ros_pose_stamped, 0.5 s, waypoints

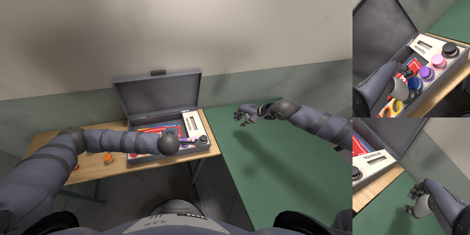R 512 -318 148, 0 0 -100, 93 36 0, 20, tips 15 29 124, 21 65 125, 4 64 125, -13 65 121, -28 66 109. L 420 9 96, 0 1 -100, -100 1 0, 28, tips 16 -24 125, 24 -68 126, 6 -66 125, -10 -43 56, -22 -42 51. Base. Head 0 52. Camera 125 0 676, 62 0 -79, 0 -100 0
right_pose: {position: {x: 0.5116, y: -0.3185, z: 0.1477}, orientation: {x: 0.566, y: 0.824, z: 0.000, w: 0.001}}
right_gripper: {position: 0.0202}
right_thumb: {thumb_x: 0.0153, thumb_y: 0.0292, thumb_z: 0.1242}
right_index: {index_x: 0.0211, index_y: 0.0646, index_z: 0.1251}
right_middle: {middle_x: 0.0042, middle_y: 0.0643, middle_z: 0.1252}
right_ring: {ring_x: -0.0126, ring_y: 0.0646, ring_z: 0.1215}
right_little: {little_x: -0.0278, little_y: 0.0663, little_z: 0.1089}
left_pose: {position: {x: 0.4197, y: 0.0086, z: 0.0958}, orientation: {x: -0.703, y: 0.711, z: 0.003, w: 0.002}}
left_gripper: {position: 0.0276}
left_thumb: {thumb_x: 0.0157, thumb_y: -0.0243, thumb_z: 0.1246}
left_index: {index_x: 0.0240, index_y: -0.0677, index_z: 0.1256}
left_middle: {middle_x: 0.0062, middle_y: -0.0661, middle_z: 0.1252}
left_ring: {ring_x: -0.0098, ring_y: -0.0429, ring_z: 0.0561}
left_little: {little_x: -0.0219, little_y: -0.0417, little_z: 0.0511}
base: {forward: 0.0000, left: 0.0000, turn_left: 0.000}
head: {pan: 0.000, tilt: 0.907}

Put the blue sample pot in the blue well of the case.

right_pose: {position: {x: 0.5116, y: -0.3183, z: 0.1477}, orientation: {x: 0.566, y: 0.824, z: 0.000, w: 0.001}}
right_gripper: {position: 0.0206}
right_thumb: {thumb_x: 0.0152, thumb_y: 0.0289, thumb_z: 0.1242}
right_index: {index_x: 0.0211, index_y: 0.0645, index_z: 0.1251}
right_middle: {middle_x: 0.0043, middle_y: 0.0648, middle_z: 0.1253}
right_ring: {ring_x: -0.0126, ring_y: 0.0645, ring_z: 0.1214}
right_little: {little_x: -0.0277, little_y: 0.0664, little_z: 0.1089}
left_pose: {position: {x: 0.4196, y: 0.0081, z: 0.0937}, orientation: {x: -0.703, y: 0.712, z: 0.002, w: 0.002}}
left_gripper: {position: 0.0133}
left_thumb: {thumb_x: 0.0156, thumb_y: -0.0272, thumb_z: 0.1241}
left_index: {index_x: 0.0235, index_y: -0.0661, index_z: 0.1256}
left_middle: {middle_x: 0.0062, middle_y: -0.0651, middle_z: 0.1247}
left_ring: {ring_x: -0.0099, ring_y: -0.0430, ring_z: 0.0558}
left_little: {little_x: -0.0216, little_y: -0.0418, little_z: 0.0511}
head: {pan: -0.003, tilt: 0.907}
